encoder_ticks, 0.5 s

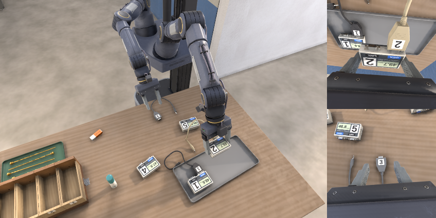R joints -49 97 55 36 121 -48 -15, 318 497 882, -3 60 -80, 100 5 0, 57. L joints 71 35 -5 56 -11 46 21, 206 849 934, 1 43 -90, -100 0 -1, 89. Torso joints 494. Camera 577 1083 1665, -29 -54 -79, -88 48 0
1489,3155,2678,2453,3425,1506,1882,57,2857,2445,1994,2680,1918,2572,2283,89,494

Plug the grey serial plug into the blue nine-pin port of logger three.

1477,3165,2673,2438,3422,1499,1885,57,2900,2655,2011,2396,1946,2635,2240,80,495
